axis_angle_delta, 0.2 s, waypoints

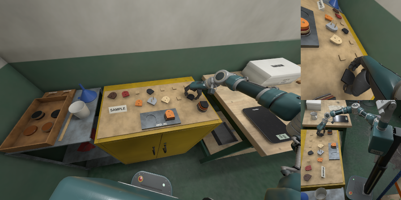R 635 -171 36, 0 0 -100, 46 89 0, 51, tips 15 14 124, 24 80 126, 6 80 125, -10 40 66, -21 39 60. Base. Head 12 51. Camera 129 11 558, 62 13 -78, 20 -98 0

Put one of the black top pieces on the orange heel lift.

position: 0.0 0.0 -0.7; rotation: 0.24 -0.82 -0.52 0.1; gripper: 4.7; thumb: 0.0 0.4 0.0; index: 0.0 -0.5 0.0; middle: 0.0 -0.5 0.0; ring: 0.0 0.0 0.0; little: 0.0 0.0 0.0
base: 0.0 0.0 0.0
